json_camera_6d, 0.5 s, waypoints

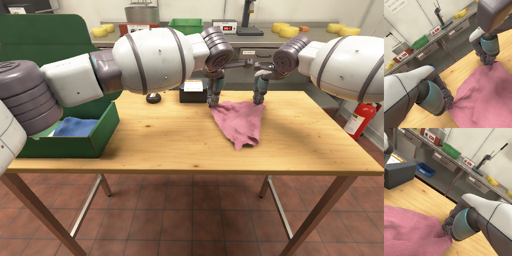R 281 -117 792, 0 79 61, 0 -61 79, 0, tips 19 52 153, 31 61 154, 6 62 154. L 86 -106 729, 0 79 61, -5 61 -79, 0, tips 19 -47 153, 30 -61 155, 6 -61 153. Base. Head 0 37. Camera 412, 0 -80 -61
{"right": {"position": [0.281, -0.117, 0.792], "rotation": [-1.000, -0.005, -0.001, 0.002, -0.608, 0.794], "gripper": 0.000, "thumb": [0.019, 0.052, 0.153], "index": [0.031, 0.061, 0.154], "middle": [0.006, 0.062, 0.154]}, "left": {"position": [0.086, -0.106, 0.729], "rotation": [0.999, 0.032, -0.038, -0.050, 0.608, -0.792], "gripper": 0.000, "thumb": [0.019, -0.047, 0.153], "index": [0.030, -0.061, 0.155], "middle": [0.006, -0.061, 0.153]}, "base": [0.000, 0.000, 0.000], "head": [-0.001, 0.650]}

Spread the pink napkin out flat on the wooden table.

{"right": {"position": [0.288, -0.139, 0.749], "rotation": [-1.000, -0.004, -0.001, 0.002, -0.618, 0.787], "gripper": 0.000, "thumb": [0.025, 0.085, 0.137], "index": [0.028, 0.038, 0.144], "middle": [0.007, 0.053, 0.148]}, "left": {"position": [0.079, -0.125, 0.714], "rotation": [1.000, 0.007, -0.006, -0.009, 0.616, -0.788], "gripper": 0.000, "thumb": [0.025, -0.081, 0.138], "index": [0.028, -0.039, 0.144], "middle": [0.007, -0.052, 0.149]}, "base": [0.000, 0.000, 0.000], "head": [-0.001, 0.649]}
